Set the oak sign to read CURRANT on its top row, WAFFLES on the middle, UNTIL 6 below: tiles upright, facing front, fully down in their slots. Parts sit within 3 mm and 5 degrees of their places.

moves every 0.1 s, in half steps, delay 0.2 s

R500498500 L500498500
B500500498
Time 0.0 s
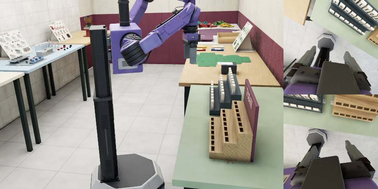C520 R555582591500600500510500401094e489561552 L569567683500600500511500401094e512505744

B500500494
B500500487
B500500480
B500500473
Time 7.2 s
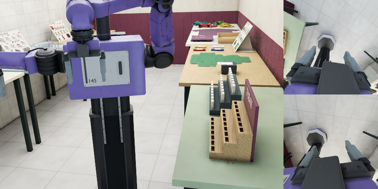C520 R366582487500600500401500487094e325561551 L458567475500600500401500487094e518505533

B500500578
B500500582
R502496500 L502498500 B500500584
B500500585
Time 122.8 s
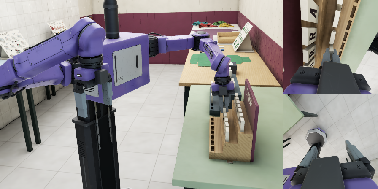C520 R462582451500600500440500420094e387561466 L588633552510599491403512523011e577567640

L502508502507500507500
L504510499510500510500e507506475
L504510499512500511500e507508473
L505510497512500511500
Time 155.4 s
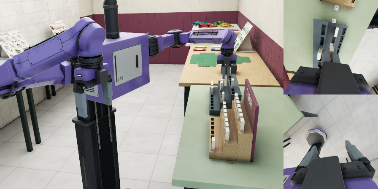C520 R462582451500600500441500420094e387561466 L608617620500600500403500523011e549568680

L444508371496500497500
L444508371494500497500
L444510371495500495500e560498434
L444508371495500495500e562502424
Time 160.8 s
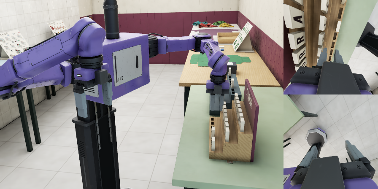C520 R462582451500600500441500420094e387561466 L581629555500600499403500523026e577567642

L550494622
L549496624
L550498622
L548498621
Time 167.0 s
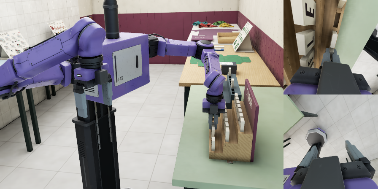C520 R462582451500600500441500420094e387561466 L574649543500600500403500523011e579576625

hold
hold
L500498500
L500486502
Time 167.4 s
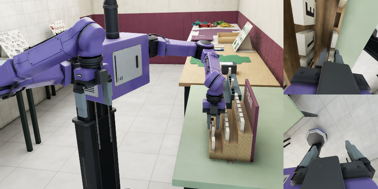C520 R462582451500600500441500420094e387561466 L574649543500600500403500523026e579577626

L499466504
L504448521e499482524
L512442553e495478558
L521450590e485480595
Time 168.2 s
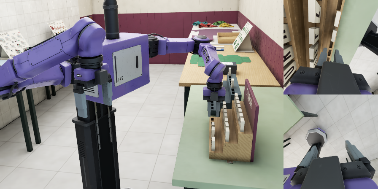C520 R462582451500600500441500420094e387561466 L578639561501600499403501523026e576572644

L532502639
L532502637
L532502639
L532500637
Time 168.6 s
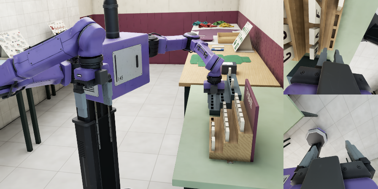C520 R462582451500600500441500420094e387561466 L583639584501600499403501523026e565570665

L532500639
L532500637502500500500
L532500637
L530500636
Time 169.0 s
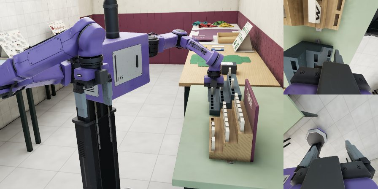C520 R462582451500600500440500420094e387561466 L588639604500600499403501523026e553568677

L532500637
L530502636
L532502637502500500500
L533500635
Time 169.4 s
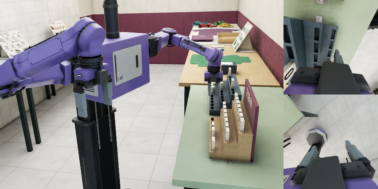C520 R462582451500600500440500420094e387561466 L594640630500600499403500523026e536566687

L533500635
L531502632
L530506628
L527514613
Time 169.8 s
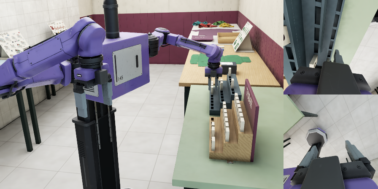C520 R462582451500600500441500420094e387561466 L600640652500600500403500524026e527566690

L520528583
L512538553
L505538525
L502528509
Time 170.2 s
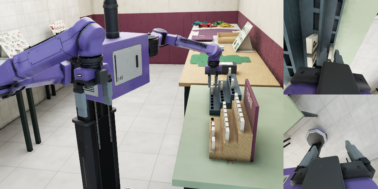C520 R462582451500600500441500420094e387561466 L603644668500600499403500523026e525567691

L500514500
hold
hold
L500498500
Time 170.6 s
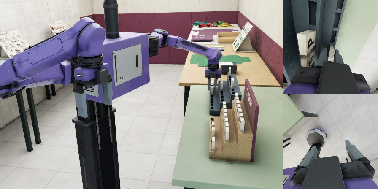C520 R462582451500600500440500420094e387561466 L604648670500600500403500523026e526567690

hold
L500498500500500500474
hold
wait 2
L500496500
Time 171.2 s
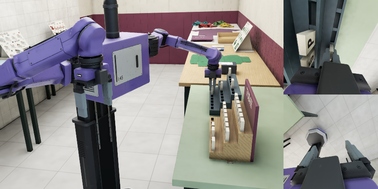C520 R462582451500600500441500420094e387561466 L604649670500600500403500523011e526567690

L500476500
L499454496
L492444466
L481448429
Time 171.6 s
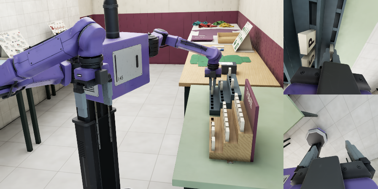C520 R462582451500600500441500420094e387561466 L604647670500600500403500523011e526567690

L474462395
L469476378
L467488369
L467494367
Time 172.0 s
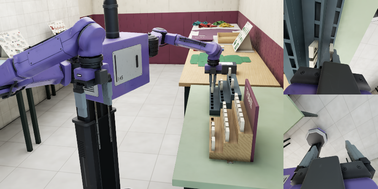C520 R462582451500600500440500420094e387561466 L600639655501600500403501523011e526565690

L465498367
L467498367
L465498367
L465498367498500500500
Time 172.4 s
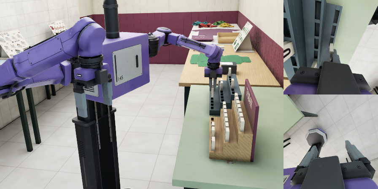C520 R462582451500600500441500420094e387561466 L594638633500600501403500523011e534565688

L465498367496500499500
L467498365494500497500
L467498365495500495500
L467498365493500495500
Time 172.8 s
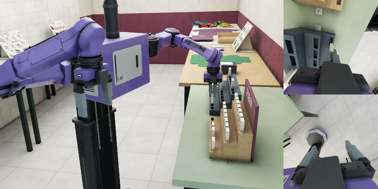C520 R462582451500600500441500420094e387561466 L589638613501600500403501523011e543566683

L467498365493500495500
L467498365491500494500
L467498365493500493500e577520411
L467500365491500492500
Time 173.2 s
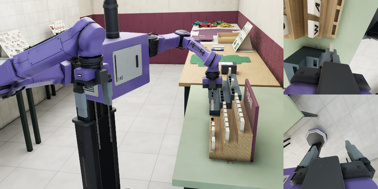C520 R462582451500600500441500420094e387561466 L584638590504600497403504523011e557568673

L468504370493500493500
L471506378493500495500
L477510400493500495500
L483514421
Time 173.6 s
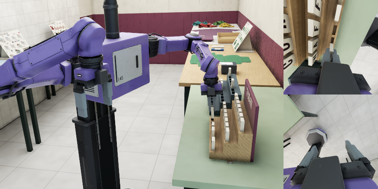C520 R462582451500600500440500420094e387561466 L578639566508599493403509523011e572572652

L489518451
L495518475e507518475
L500514492
hold
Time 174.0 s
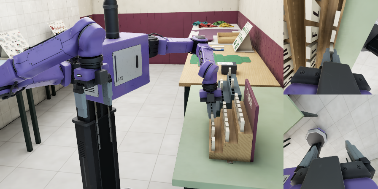C520 R462582451500600500441500420094e387561466 L576642555510599491403511522011e576573643

L502500502498502498500
L500498502
hold
hold
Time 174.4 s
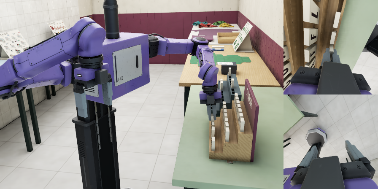C520 R462582451500600500441500420094e387561466 L576643555510599490403512523011e576575643

L500500500
L500504500
L500508502
L497508504500498502500
L497506507
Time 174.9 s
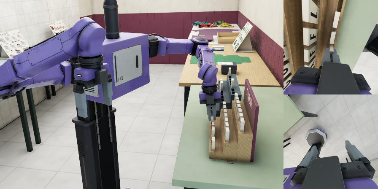C520 R462582451500600500441500420094e387561466 L576644555510599490404512523011e576575643

L497504507504500503500
L499506504507500505500
L502508500510500510500
L504510499512500511500
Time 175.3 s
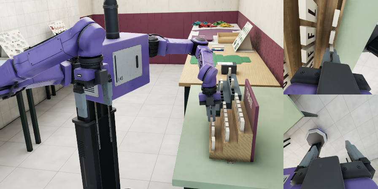C520 R462582451500600500441500420094e387561466 L575645556510599490403512522011e576575643

L505510497512500511500
L505510497510500510500
L503510496509500508500
L502508498505500507500
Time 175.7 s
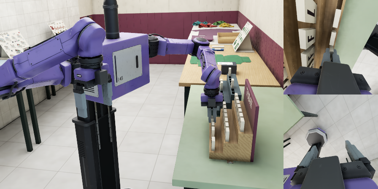C520 R462582451500600500440500420094e387561466 L576647555504600497403504523011e577576639

hold
L500502500502500502500
hold
hold
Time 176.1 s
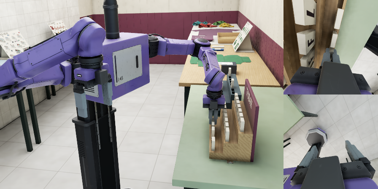C520 R462582451500600500441500420094e387561466 L576649555500600500403500523011e577576637

hold
L500498500500500500515
hold
hold
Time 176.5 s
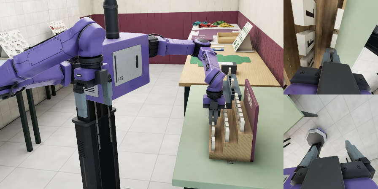C520 R462582451500600500441500420094e387561466 L576649555500600500403500523011e578576637

hold
L502488502
L501468504
L508450524
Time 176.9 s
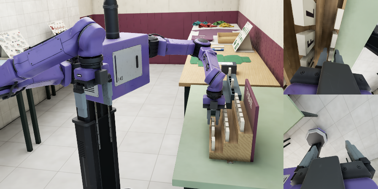C520 R462582451500600500441500420094e387561466 L576648555500600500403500523026e578576637

L513446560
L522454596e467484595
L527468621
L531480632
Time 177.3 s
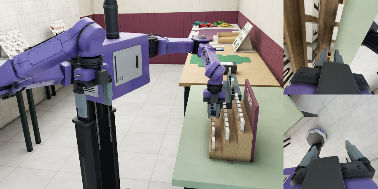C520 R462582450500600500441500420094e387561466 L578641562500600500403500523026e575572645

L532488637
L532494637
L532496637
L532498637
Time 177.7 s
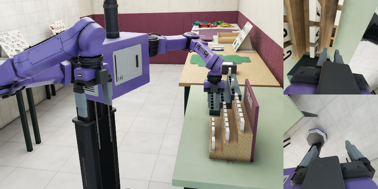C520 R462582451500600500441500420094e387561466 L584638585500600499403500523026e564569665

L532498639
L532498639
L530498636
L530498636
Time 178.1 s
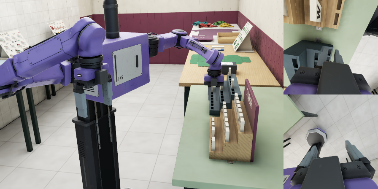C520 R462582451500600500440500420094e387561466 L589638608500600499403500523026e549567680

L532498637
L532498637
L532498637
L532498637
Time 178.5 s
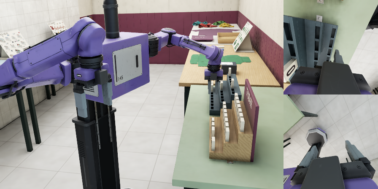C520 R462582451500600500440500420094e387561466 L594638630500600499403500523026e535566687

L532496637
L531498634
L531502634
L531508632
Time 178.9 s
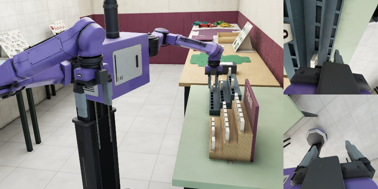C520 R462582451500600500441500420094e387561466 L600638653500600499403500523026e526566690

L530516628
L526526609
L519540579
L511546547
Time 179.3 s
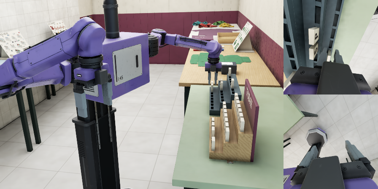C520 R462582451500600500441500420094e387561466 L605640675500600499403500523026e524568691

L506542522
L503530507
hold
hold
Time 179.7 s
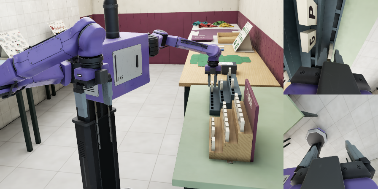C520 R462582451500600500440500420094e387561466 L606648681500600500403500523026e526569690

hold
L500498500
hold
L500498500500500500474
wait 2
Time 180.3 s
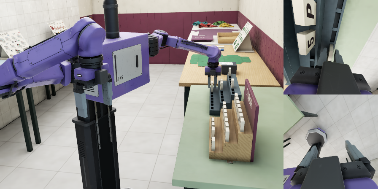C520 R462582451500600500440500420094e387561466 L606648681500600500403500523026e526569690

hold
L500494500
L500476500
L499454496
L492438470
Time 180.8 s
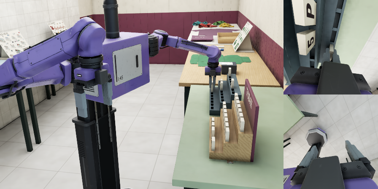C520 R462582451500600500441500420094e387561466 L606648681500600500403500523011e526569690

L484434438
L476448404
L470466382
L467482369
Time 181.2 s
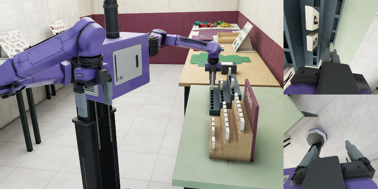C520 R462582451500600500440500420094e387561466 L605639675501600500403500523011e524567691

L465492365
L466498363
L466500363
L466502363
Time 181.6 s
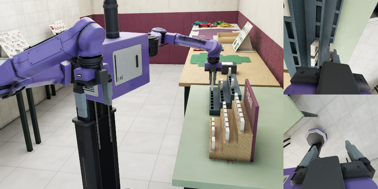C520 R462582451500600500440500420094e387561466 L599636654500600501403500523011e526565690

L464504362
L466502363496500499500
L466502363494500497500
L468502363495500495500
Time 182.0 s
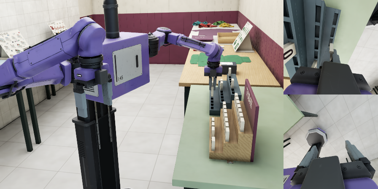C520 R462582451500600500441500420094e387561466 L594636631500600500403500523011e536565687

L466502363493500495500
L468502363493500493500
L468502363493500493500
L468502363493500493500
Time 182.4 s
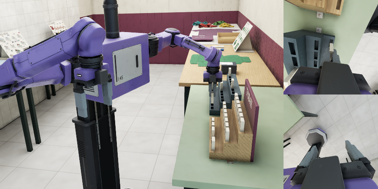C520 R462582451500600500441500420094e387561466 L589637611502600498403503523011e545566682

L467504365491500494500
L468506370491500494500e576520413
L471508378493500495500e568524415
L475512397493500495500e554524421
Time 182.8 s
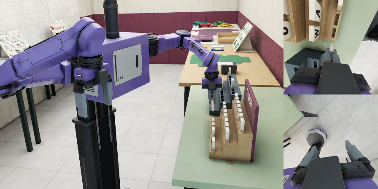C520 R462582451500600500440500420094e387561466 L584638588506600495403507523011e560568671

L481516421495500495500
L487520451
L494520476
hold
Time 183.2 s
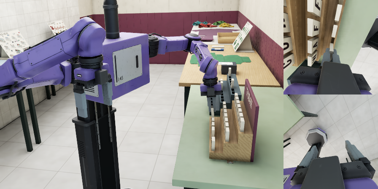C520 R462582450500600500440500420094e387561466 L579641568510599491403511522011e571573655

L500506500
hold
hold
hold
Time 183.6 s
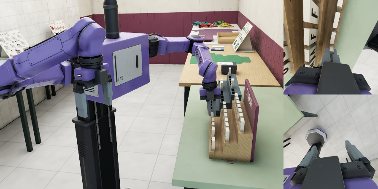C520 R462582451500600500441500420094e387561466 L578643566510599491403512522011e571573654

L500500500
L500504500
L500510502500502500500
L499508504
L497506507
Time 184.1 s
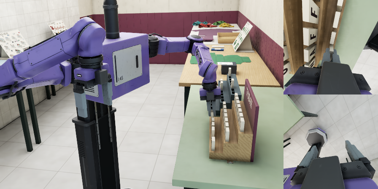C520 R462582451500600500440500420094e387561466 L578644566510599491403512522011e571573654

L497504507502500502500
L499506504505500505500
L502508500508500510500
L504510499510500510500
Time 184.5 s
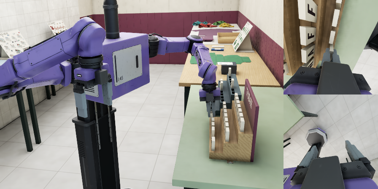C520 R462582451500600500440500420094e387561466 L578645567509599491403511523011e571574654

L505512497510500512500
L505512497510500510500
L505508497509500508500
L502508498507500505500
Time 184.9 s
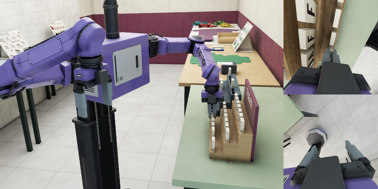C520 R462582451500600500440500420094e387561466 L579647566503600496403503523011e573574650

L502506498
hold
hold
hold
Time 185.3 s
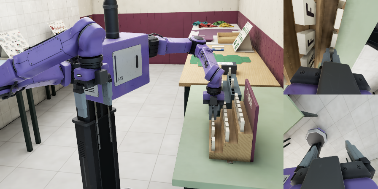C520 R462582451500600500441500420094e387561466 L579648566500600500403500523011e574574648

L500498500500500500515
hold
hold
L500498500
L500490502
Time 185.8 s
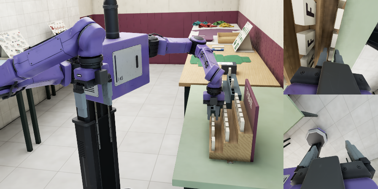C520 R462582451500600500441500420094e387561466 L579649566500600500403500523026e574574648

L501470504
L506452522
L516446556
L523454592
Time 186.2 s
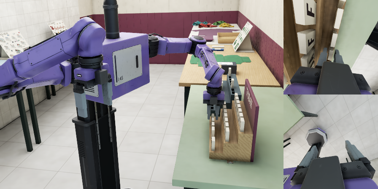C520 R462582451500600500440500420094e387561466 L579646567500600500403500523026e574573649

L528470620
L530482630
L531492634
L531496634
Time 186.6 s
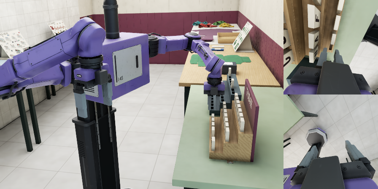C520 R462582450500600500441500420094e387561466 L582639579500600499403500523026e568570661

L532500637
L532502637
L532502637e415488559
L533502635e417486547
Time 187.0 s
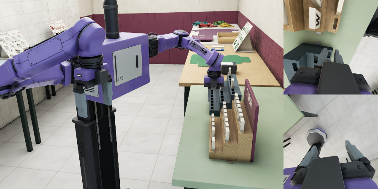C520 R462582451500600500440500420094e387561466 L588639604500600499403500524026e549568680

L532500637e424484536
L533500635
L530500636
L533500635
